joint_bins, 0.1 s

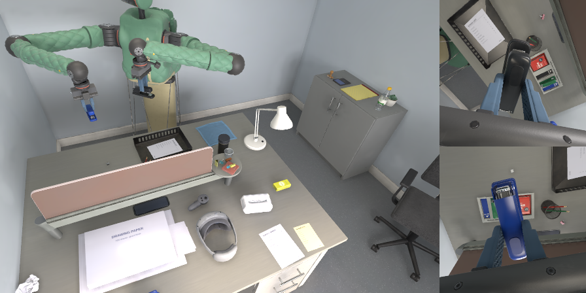R joints 99 35 -90 103 98 -93 29, 760 -73 496, 0 0 -100, -63 78 0, 27. L joints 102 50 -81 118 105 -103 -31, 652 189 592, 0 0 -100, 98 -20 0, 27. Torso joints 795. Base. Camera 1841 676 1345, -74 -4 -68, -12 99 7

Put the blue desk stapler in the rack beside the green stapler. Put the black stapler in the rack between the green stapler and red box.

123 128 125 124 123 132 124 41 128 128 128 128 128 128 128 42 129 128 128 128
